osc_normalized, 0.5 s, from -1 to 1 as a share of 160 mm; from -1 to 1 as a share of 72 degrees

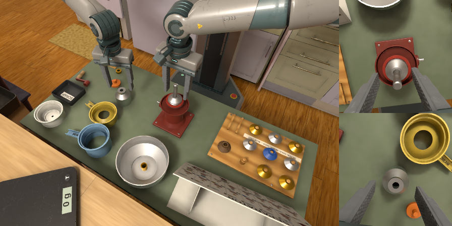R 562 -172 91, 0 0 -100, 35 -94 0, 76. L 540 63 169, 0 0 -100, 1 -100 0, 63. Base. Camera 970 275 716, -51 -28 -82, -50 87 2

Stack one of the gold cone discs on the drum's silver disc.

[-0.001, 0.002, 0.001, 0.000, 0.000, 0.000, -0.20, -0.187, 0.517, 0.210, 0.000, 0.000, 0.000, 0.02, 0.000, 0.000, 0.000]
